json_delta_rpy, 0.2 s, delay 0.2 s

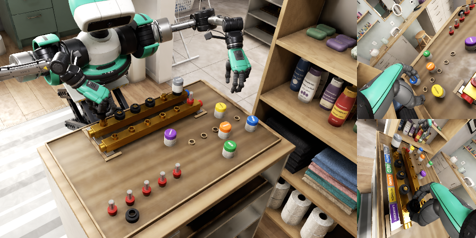R 402 -155 979, 0 0 -100, 65 76 0, 32, tips 15 22 124, 25 69 125, 7 70 125, -10 43 56, -22 42 51. L 575 307 1023, 0 -1 -100, -94 33 0, 47, tips 15 -16 124, 24 -78 125, 6 -78 125, -10 -40 66, -21 -39 59. Base. Camera 1216 -487 1707, -57 49 -66, 60 80 6

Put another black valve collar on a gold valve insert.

{"right": {"position": {"x": 0.4, "y": 0.1, "z": -5.9}, "rotation": {"roll": -0.1, "pitch": -0.1, "yaw": 0.3}, "grip": 0.18}, "left": {"grip": 0.50}}
